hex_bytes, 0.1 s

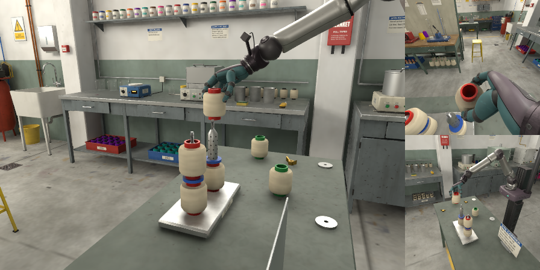R 40 138 930, -42 79 -46, -75 -1 66, 65, tips 15 6 125, 24 86 126, 6 87 125, -10 42 56, -22 41 51. Base. Camera 456, 0 28 96, 100 1 0

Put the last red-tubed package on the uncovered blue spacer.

8C279E83F84980B79279B800800800800800800800800800800800800800800800800800800
